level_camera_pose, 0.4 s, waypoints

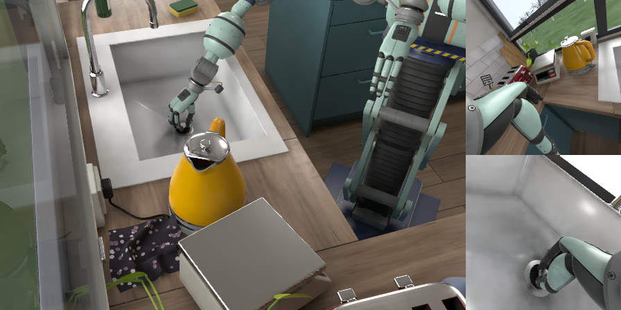R -142 1141 1293, -1 100 0, -82 0 -57, 10, tips 15 33 124, 21 59 126, 3 59 125, -13 53 122. L 381 708 993, 0 100 0, 46 0 89, 96, tips 15 12 123, 21 -106 124, 4 -106 125, -13 -107 122. Camera 1158, 2 70 71, 100 -2 0
R464785573499600500418500443010t500500500i500500500m500500500r500500500 L595677498500600500546500589096t500500500i500500500m500500500r500500500

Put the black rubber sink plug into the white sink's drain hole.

R464785573499600500418500443012t500499500i500501500m500501500
